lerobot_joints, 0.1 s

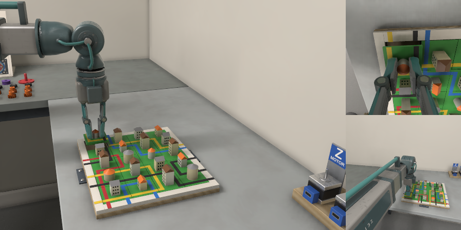R joints 9 90 55 55 0 -90 -100, 611 -93 55, 0 0 -100, 100 1 0, 16. Torso joints 594. Base. Camera 522 -851 404, 34 86 -38, 93 -35 2
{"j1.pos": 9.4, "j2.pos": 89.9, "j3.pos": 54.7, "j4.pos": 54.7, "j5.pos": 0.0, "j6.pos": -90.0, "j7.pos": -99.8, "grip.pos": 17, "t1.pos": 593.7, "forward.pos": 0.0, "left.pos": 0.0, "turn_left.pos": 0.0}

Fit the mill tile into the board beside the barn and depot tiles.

{"j1.pos": 9.4, "j2.pos": 89.5, "j3.pos": 54.8, "j4.pos": 54.8, "j5.pos": 0.0, "j6.pos": -89.6, "j7.pos": -99.7, "grip.pos": 0, "t1.pos": 593.7, "forward.pos": -0.2, "left.pos": 0.0, "turn_left.pos": 0.0}
